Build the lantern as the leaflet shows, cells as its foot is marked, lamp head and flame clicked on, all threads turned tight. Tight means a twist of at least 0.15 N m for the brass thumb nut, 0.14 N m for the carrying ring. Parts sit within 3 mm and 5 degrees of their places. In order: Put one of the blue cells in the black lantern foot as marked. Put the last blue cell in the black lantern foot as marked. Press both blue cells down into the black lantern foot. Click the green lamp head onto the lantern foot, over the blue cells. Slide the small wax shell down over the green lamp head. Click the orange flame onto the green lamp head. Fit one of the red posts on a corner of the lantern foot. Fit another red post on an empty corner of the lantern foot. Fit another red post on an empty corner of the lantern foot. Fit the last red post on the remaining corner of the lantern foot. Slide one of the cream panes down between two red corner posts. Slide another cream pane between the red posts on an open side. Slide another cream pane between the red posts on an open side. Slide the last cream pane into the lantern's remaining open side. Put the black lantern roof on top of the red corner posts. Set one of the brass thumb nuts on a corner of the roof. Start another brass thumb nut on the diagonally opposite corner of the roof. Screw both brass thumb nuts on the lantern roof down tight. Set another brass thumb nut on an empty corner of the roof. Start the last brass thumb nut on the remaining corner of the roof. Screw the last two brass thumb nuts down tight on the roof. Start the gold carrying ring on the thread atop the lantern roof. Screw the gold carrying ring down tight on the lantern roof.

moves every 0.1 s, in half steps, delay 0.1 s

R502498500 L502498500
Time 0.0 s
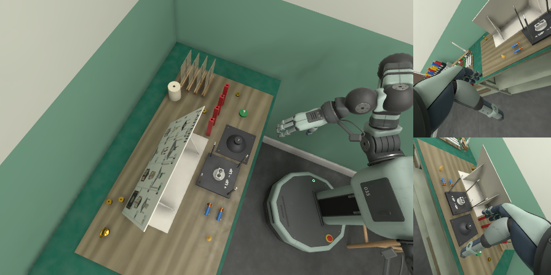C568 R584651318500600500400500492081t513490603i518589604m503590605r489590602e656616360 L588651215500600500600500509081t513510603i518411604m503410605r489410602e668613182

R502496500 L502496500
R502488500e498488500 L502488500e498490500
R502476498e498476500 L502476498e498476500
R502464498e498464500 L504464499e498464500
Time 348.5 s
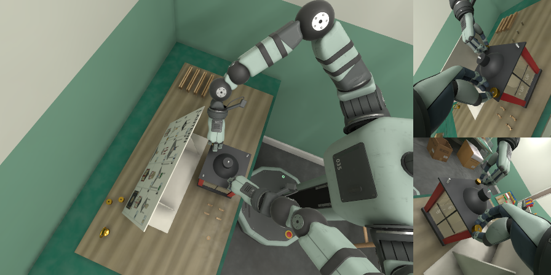C568 R521672315500600492492492401013t510524604i520549604m506552605r492535547e575588368 L538668275495600503575506434010t513472605i520449605m505450605r492466555e574575206

R501502496500524500500
R501502496500524500500e509502514
R501500496500518500500
hold
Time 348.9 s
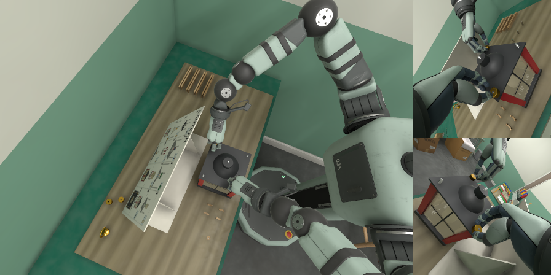C568 R521672315498600493478492403013t509525604i520549604m506552605r491536546e577587370 L538668275495600503575506434010t513472605i520449605m505450605r492466555e574575206

Rt511528488m498486493
hold
hold
R501502496500510500500m501488494
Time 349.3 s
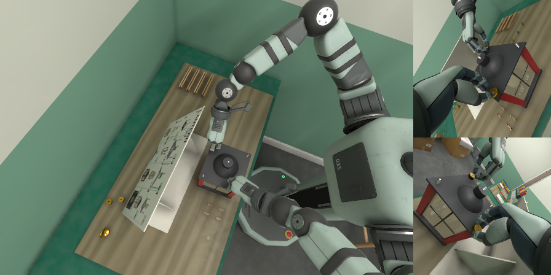C568 R521672315499600493477493403013t511524604i520549604m503551604r491536546e577587370 L538668275495600503575506434010t513472605i520449605m505450605r492466555e574575206

R501502496500518500500
R501500496500524500500
R503500497500524500500
R503502497500518500500
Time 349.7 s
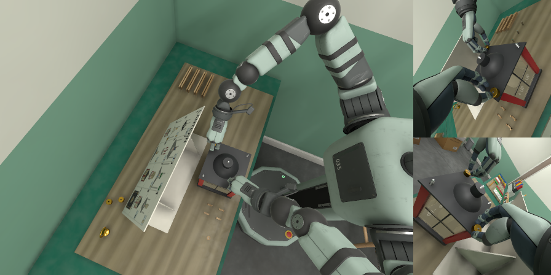C568 R521672314498600493463493407013t511524604i520549604m506552604r491536546e579586371 L538668275495600503575506434010t513472605i520449605m505450605r492466555e574575206

hold
hold
hold
hold
R502500498500508500500t511534483i497486494m498484492
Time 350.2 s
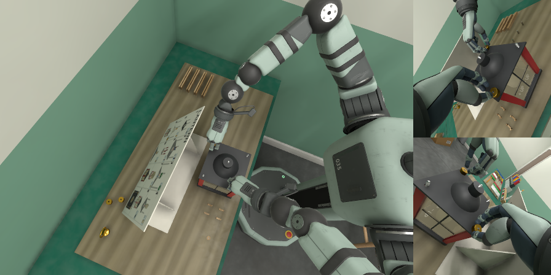C568 R521672314497600493460493408013t511524604i520549604m506552604r491536546e579586372 L538668275495600503575506434010t513472605i520449605m505450605r492466555e574575206

R502500498500516500500t511536481i497485493m498483491
R502502498500522500500
R500502498500524502500m501484492
R500500498500516500500
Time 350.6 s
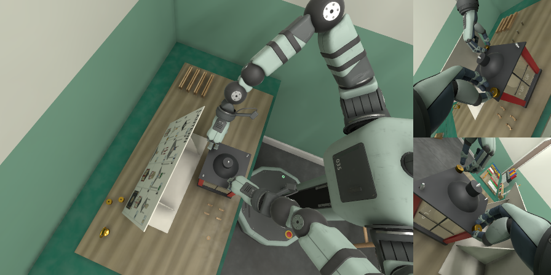C568 R521672314496600494449492414013t511525604i519549604m505552604r491536546e581585372 L538668275495600504575506434010t513472605i520449605m505450605r492466555e574575206

hold
Rm496481489
hold
hold
hold
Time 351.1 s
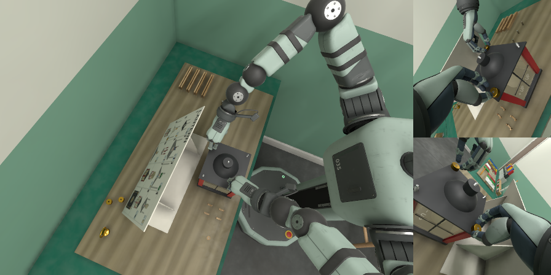C568 R521672314496600494447493416013t512525604i519550605m507552604r491536546e581585372 L538668275495600504575506434010t513472605i520449605m505450605r492466555e574575206

R502502498500508500500m497483491
R502502498500516500500t511534483
R502500498500524500500i498485494
R505500497500528500500
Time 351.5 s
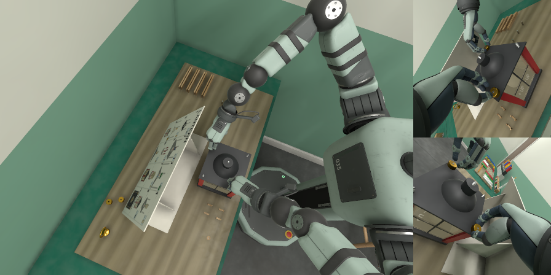C568 R521672314496600494439493421014t512524604i519550605m509552604r491536546e581584372 L538668275495600504575506434010t513472605i520449605m505450605r492466555e574575206

R505502497500526500500t511533484i498486494m495482490
R505502497500522500500
R503502497500514500500
Rt512532484m499485492
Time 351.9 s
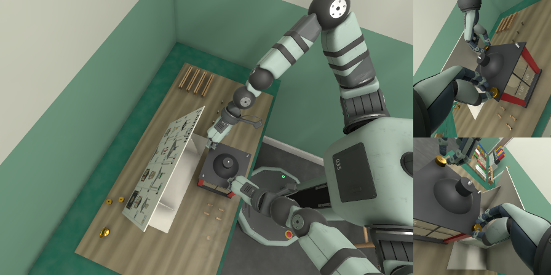C568 R521672314495600495428493431013t511525604i519550605m505551604r491536546e582582371 L538668275495600504575506434010t513472605i520449605m505450605r492466555e574575206

hold
R502500498
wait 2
R503502497500508500500m498484492
R503502497500514502500
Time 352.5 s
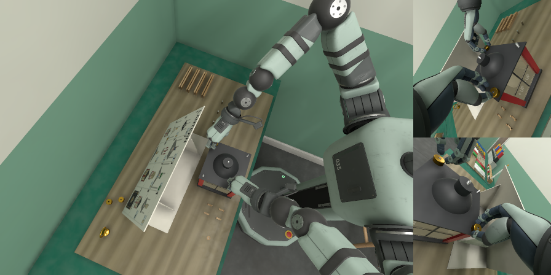C568 R521672315495600495428493431014t512525604i520550605m506552604r491536546e582582371 L538668275495600504575506434010t513472605i520449605m505450605r492466555e574575206

R502500498500518502500
R502502498500518500500
R500502500500512500500t505530485m498483491
Rt494515493i499489496m499489495
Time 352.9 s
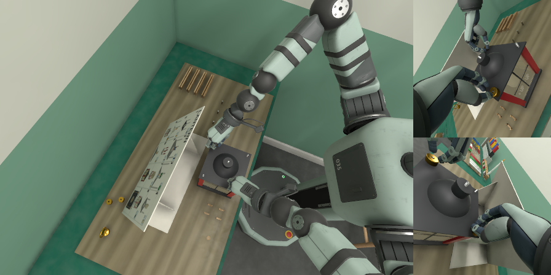C568 R520673314494600496420493440000t524543597i518544603m505543601r491536546e582581369 L538669274495600504575506434010t513472605i520449605m505450605r492466555e574575206

Rt493512495i499489496m499494498
Rt491484507i501505502m501509505r501499502
Rm500510505r501498506
Rm500510504
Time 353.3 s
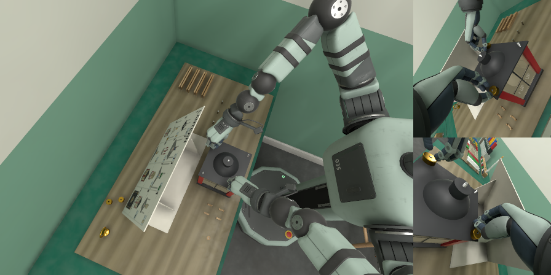C568 R521672314494600495420492440000t523540600i519546604m505546603r491535547e582581370 L538668275495600504575506434010t513472605i520449605m505450605r492466555e574575206

Rt492490504m500504502r500499505
Rt490490504m500499500r500500504
R500502508t489489503
R502500502500500500500t488489503m500498499r500500502
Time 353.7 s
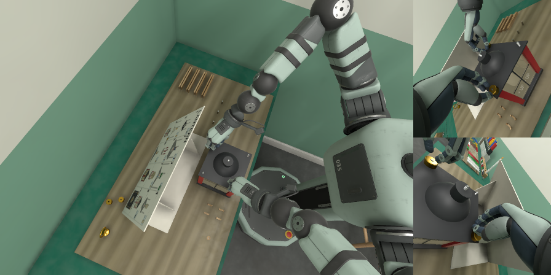C568 R521672313494600495420492440003t519535603i519549605m505551606r492534554e582581369 L538668274495600504575507434010t513472605i520449605m505450605r492466555e574575206

Rt487488502
Rt487488502
Rt487488501
Rt487488501
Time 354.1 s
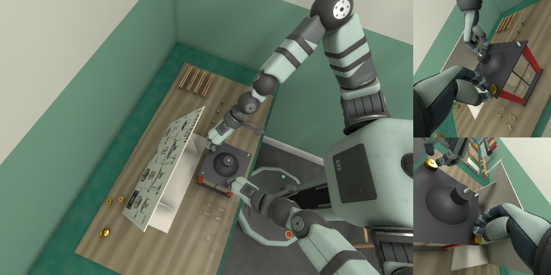C568 R521672312494600494420492440005t515532604i519550605m505550605r492534555e582581369 L538668274495600504575507434010t513472605i520449605m505450605r492466555e574575206

Rt488488501
Rt488489500
hold
Rt489490500
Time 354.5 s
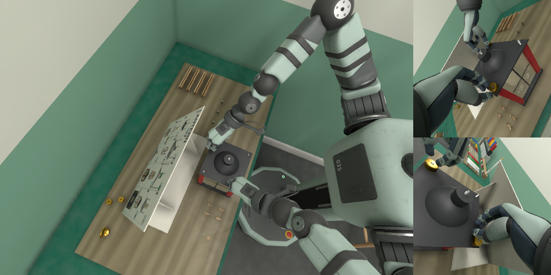C568 R521671312494600494420492440009t512528605i519550605m505550605r492534555e582581369 L538668274495600504575507434010t513472605i520449605m505450605r492466555e574575206

hold
Rt490492500
Rt490493500
R500504510
R500504508t491493500
R501504506t491494500
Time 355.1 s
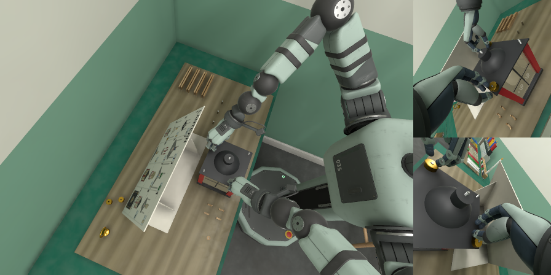C568 R521671312494600494420492440010t512527605i519550605m505550605r492534555e582581369 L538668274495600504575507434010t513472605i520449605m505450605r492466555e574575206

R501504506
R501504504
R502502502
R502502502t493493501
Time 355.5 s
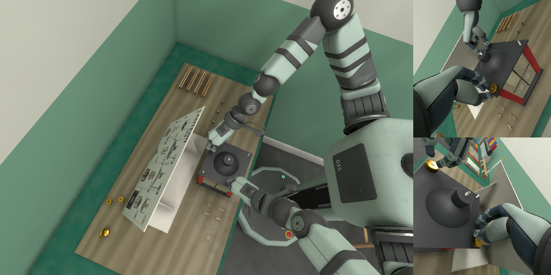C568 R521672311494600494420492440008t511529604i519550605m505550605r492534555e581581368 L538668274495600504575506434010t513472605i520449605m505450605r492466555e574575206

R502502502
hold
R503502505t495493501
R503502505t496493501
hold
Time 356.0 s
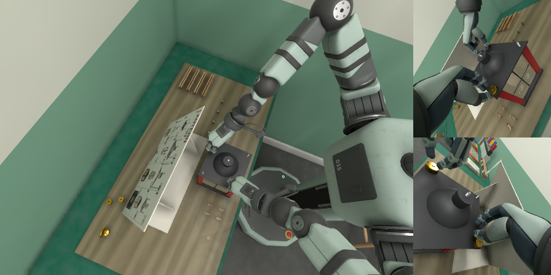C568 R521672310494600495420492440010t510527605i519550605m505550605r492534555e581580367 L538668274495600504575506434010t513472605i520449605m505450605r492466555e574575206

Rt497494501
Rt498494501
hold
Rt499495500
Rt499496500 L502498500
R502498500t500496500 L502488500
R501494496 L502474500
R501482496t500497500 L504456501
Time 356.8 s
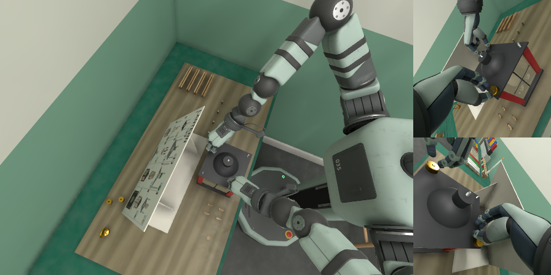C568 R521672310494600495420492440012t511525605i519550605m505550605r492534555e581580367 L538666275495600504575506434010t513472605i520449605m505450605r492466555e576573205

R501470496t501501500 L504444501
R501454496t502504499 L502442498
R501442496t502505499 L502446498
R501438496 L502458498
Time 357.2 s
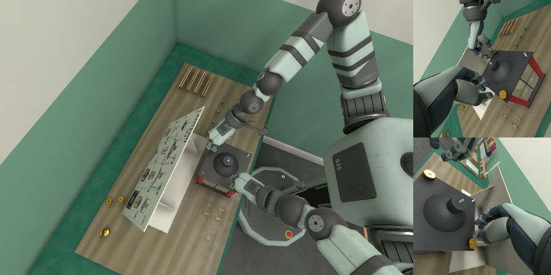C568 R521663310494600495420492440010t512527604i519550605m505550605r492534555e585576367 L538655274495600504575506434010t513472605i520449605m505450605r492466555e583568203

R502442498 L502470500
R502452500t500501500 L502482500
R502462500
R502478500
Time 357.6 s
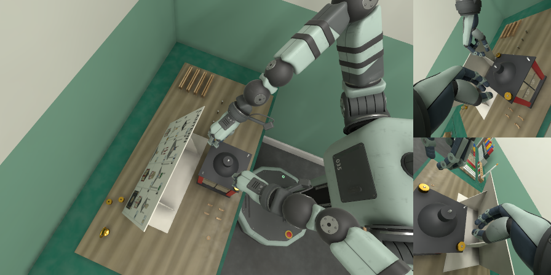C568 R521653309494600495420492440008t512529604i519550605m505550605r492534555e590572366 L538651274495600503575506434010t513472605i520449605m505450605r492466555e586567202

hold
R502498498
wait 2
B500503496
B499508487
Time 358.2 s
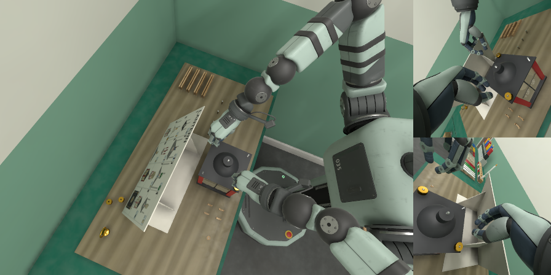C568 R521652309494600495420492440008t512529604i519550605m505550605r492534555e591571366 L538651275495600503575506434010t513472605i520449605m505450605r492466555e585567202

B499515476
B498521466
B498527457
B498533449
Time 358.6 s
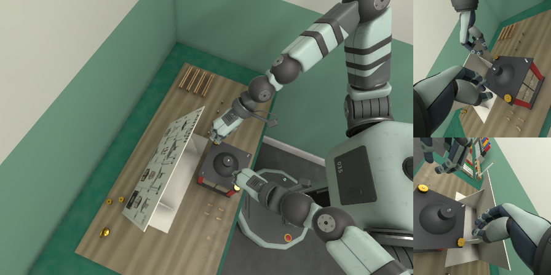C568 R524652312493600495416492446008t512529604i519550605m505550605r492534555e599571362 L538651276495600504569506428010t513472605i520449605m505450605r492466555e579567199

B499538440
B499542433
B498545427
B498549423
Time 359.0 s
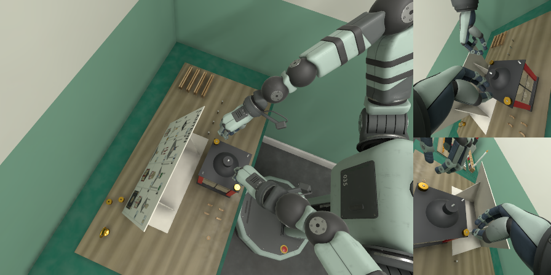C568 R531652316493600496408492462008t512529604i519550605m505550605r492534555e615571352 L539651278496600505556506417010t513472605i520449605m505450605r492466555e564567196

B499551420
B499552417
B499552416
B499552417
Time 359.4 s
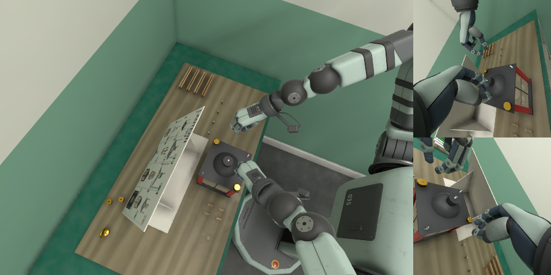C568 R542652320492600498401492485008t512529604i519550605m505550605r492534555e632571335 L541651281497600506535506406010t513472605i520449605m505450605r492466555e546567196

B499551419
B499549422
B499546426
B498543432
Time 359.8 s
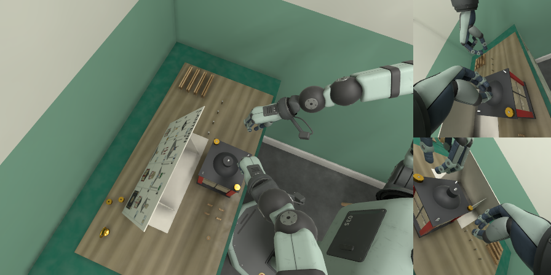C568 R553652321492600500401492508008t512529604i519550605m505550605r492534555e644571316 L542651284498600506512506401010t513472605i520449605m505450605r492466555e528567200

B498538439
B498534446
B499528455
B499522465
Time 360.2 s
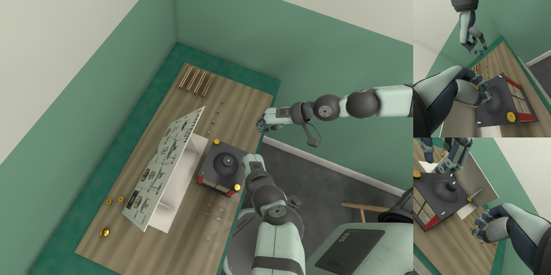C568 R561652321492600502404492525008t512529604i519550605m505550605r492534555e650571300 L544651286499600506495506400010t513472605i520449605m505450605r492466555e516567205

B499516475
B499510485
hold
hold
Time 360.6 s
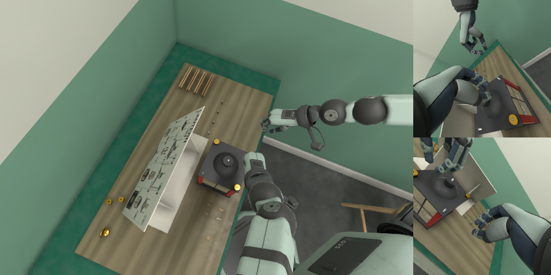C568 R564652320492600502405492532008t512529604i519550605m505550605r492534555e651571295 L545651287500600506488506401010t513472605i520449605m505450605r492466555e513567206

hold
hold
hold
R498498498
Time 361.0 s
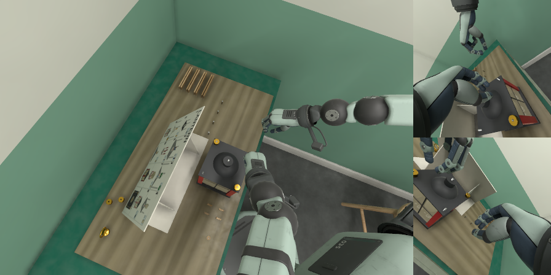C568 R564652320492600502405492531008t512529604i519550605m505550605r492534555e651571296 L545651287500600506488506401010t513472605i520449605m505450605r492466555e513567206

hold
hold
L483496494500496500500i500499500m500499500
L463492492500490498500t500504500i500496500m500496500
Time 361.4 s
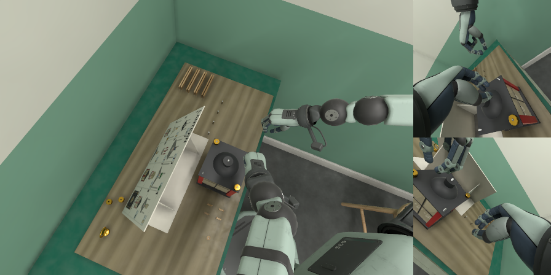C568 R564652320492600502405492531008t512529604i519550605m505550605r492534555e651571296 L545651287500600506488506401010t513472605i520449605m505450605r492466555e512567206

L439488486501486496500t500507500i500493500m500492500
L420486482501482496500t500510500i500490500m500490500
L399484477501476496500t500511500i500489500m500489500
L384482476501472494500t500509500i500491500m500492500
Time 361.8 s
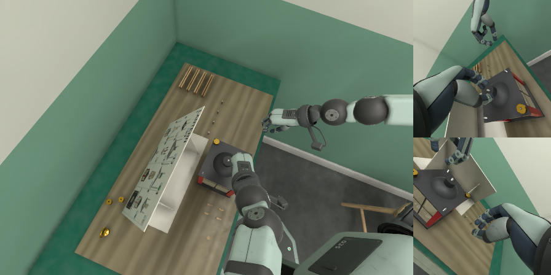C568 R564652320492600502405492531008t512529604i519550605m505550605r492534555e651571296 L531648284502600507500507400026t513480605i520441605m506441605r492466555e506570196

L379480475499470494500i500495500
L377478474499470494500
L379478475501470496500t500501500
L379480475501470496500e479526467
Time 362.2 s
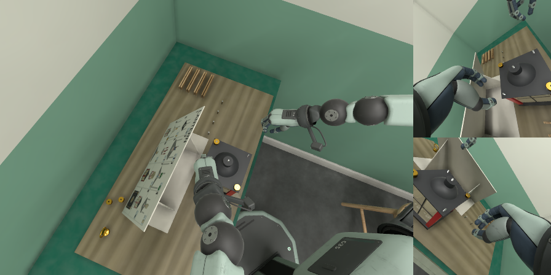C568 R564652320492600502405492531008t512529604i519550605m505550605r492534555e651571296 L505644279505600508522507403040t512487605i520435605m506435605r492466555e500575184

L378486477499470496500e481526477
L378494477499470494500
L380506477501470494500
L380518475501470494500
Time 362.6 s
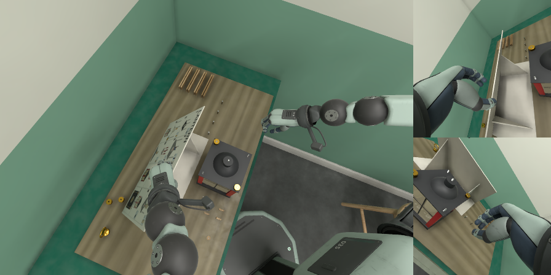C568 R564652320492600502405492531008t512529604i519550605m505550605r492534555e651571295 L480642275508599510542506410040t512487605i520435605m506435605r492466555e497581179

L380526475499470496500
L380528475499470496500
L382528478501470496500
L382528478501472494500
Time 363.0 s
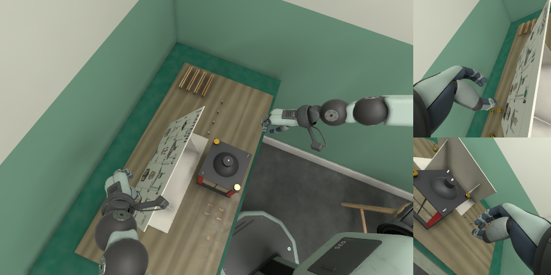C568 R564652320492600502405492531008t512529604i519550605m505550605r492534555e651571295 L454647270510599512561503421040t512487605i520435605m506435605r492466555e493586183

L382528476501472494500
L386530477501472496500
L400550480500474498500
L420576484500478498500
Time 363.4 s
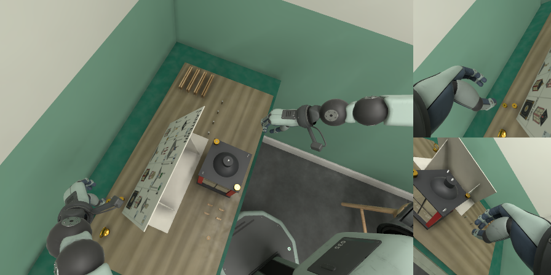C568 R564652320492600502405492531008t512529604i519550605m505550605r492534555e651571295 L430654266512598515576501434040t512487605i520435605m506435605r492466555e488593192

L455600490
L485616495
L500622498
L504622499
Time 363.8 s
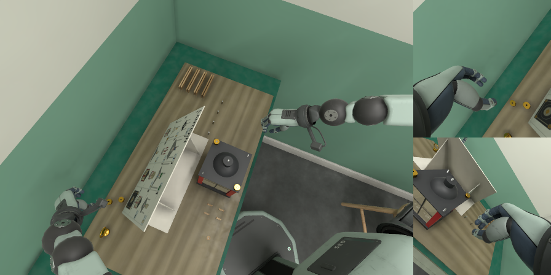C568 R564652320492600502405492531008t512529604i519550605m505550605r492534555e651571295 L421676265512598515580500440040t512487605i520435605m506435605r492466555e484606197

L504612501500498500500
L504598501
L506576501
L506558501
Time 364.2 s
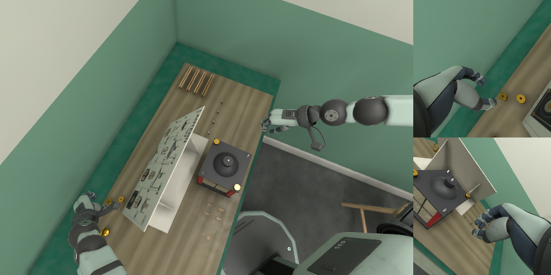C568 R564652320492600502405492532008t512529604i519550605m505550605r492534555e651571295 L421699265512598515580499440040t512487605i520435605m506435605r492466555e482618202

L506536501
L504518501
hold
L502498500
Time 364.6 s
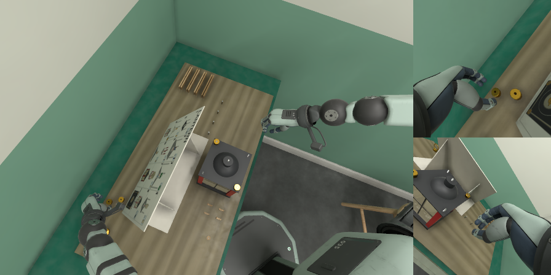C568 R564652320492600502405492531008t512529604i519550605m505550605r492534555e651571295 L421707266512598516580499440040t512487605i520435605m506435605r492466555e482622203

hold
L504498499
hold
hold
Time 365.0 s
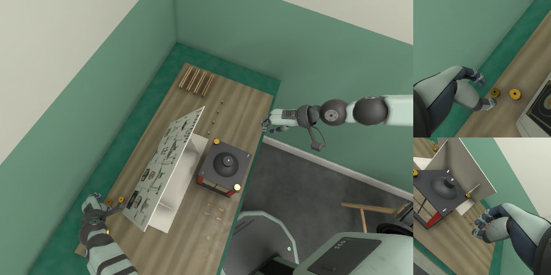C568 R564652320492600502405492531008t512529604i519550605m505550605r492534555e651571295 L421707266512598516580500440040t512487605i520435605m506435605r492466555e482622203

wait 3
L504496501
hold
L504496501
hold
hold
L503508503t500496500i500503500m500503500
L505520505502502500500t500494500i500505500m500505500
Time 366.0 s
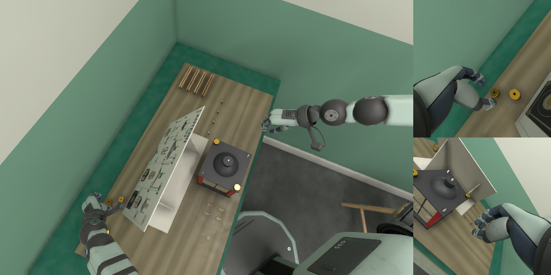C568 R564652320492600502405492531008t512529604i519550605m505550605r492534555e651571295 L421707266512598516580500440040t512487605i520435605m506435605r492466555e482622204

L507528506m500505500
L505526503t500495500i500505500m500505500
L504520501t500495500i500505500m500505500
L504514499i500505500m500505500
